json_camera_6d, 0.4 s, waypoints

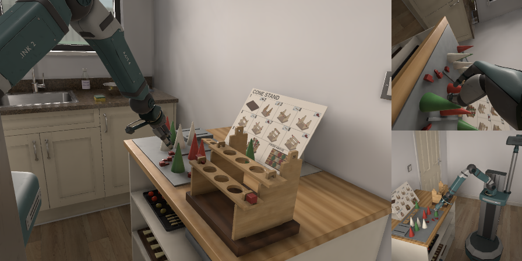R -96 50 1037, 46 82 34, -11 -33 94, 10, tips 15 29 124, 16 65 125, 6 44 75. Base. Camera 473, 4 -95 -31
{"arm": {"position": [-0.096, 0.050, 1.037], "rotation": [-0.879, 0.472, 0.065, -0.109, -0.331, 0.937], "gripper": 0.010, "thumb": [0.015, 0.029, 0.124], "index": [0.016, 0.065, 0.125], "middle": [0.006, 0.044, 0.075]}, "base": [0.000, 0.000, 0.000]}

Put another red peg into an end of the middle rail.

{"arm": {"position": [-0.117, 0.082, 1.109], "rotation": [-0.828, 0.561, 0.005, -0.224, -0.339, 0.914], "gripper": 0.011, "thumb": [0.015, 0.029, 0.124], "index": [0.015, 0.066, 0.125], "middle": [0.006, 0.043, 0.075]}, "base": [0.000, 0.000, 0.000]}
